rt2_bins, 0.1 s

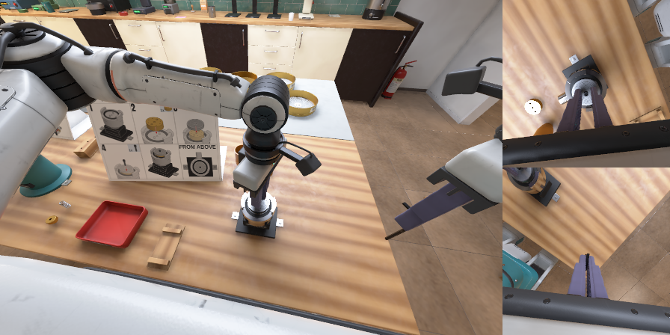R 303 -229 243, 1 0 -100, 50 -86 1, 4. L 360 31 134, -1 1 -100, -93 36 1, 19. Base. Head 10 50. Camera 146 13 515, 63 11 -77, 17 -98 0

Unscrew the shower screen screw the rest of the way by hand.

0 128 128 128 128 128 128 255 128 128 128 128 128 83 218 128 128 128 128 128
